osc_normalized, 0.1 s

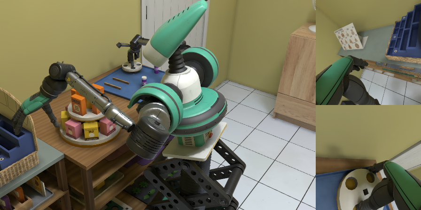R 660 -611 801, 0 0 -100, 64 -77 0, 85, tips 15 1 126, 24 101 126, 6 100 126, -10 40 63, -21 39 57. L 360 490 1088, -1 0 -100, -81 -59 1, 96, tips 15 12 123, 21 -106 124, 4 -106 125, -13 -107 122, -28 -104 102. Base. Camera -412 1175 1753, 38 -77 -52, -89 -45 2

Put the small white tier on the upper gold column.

[-0.015, 0.051, 0.084, 0.000, 0.003, 0.042, -0.43, 0.000, 0.000, 0.000, -0.001, -0.003, -0.006, 0.000, 0.000, 0.000, 0.000, 0.000, 0.000, 0.000, 0.000, 0.000, 0.000, 0.000, 0.000, 0.000, 0.000, 0.000, -1.00, 0.000, 0.000, 0.000, 0.000, 0.000, 0.000, 0.000, 0.000, 0.000, 0.000, 0.000, 0.000, 0.000, 0.000, 0.000, 0.000, 0.000, 0.000]
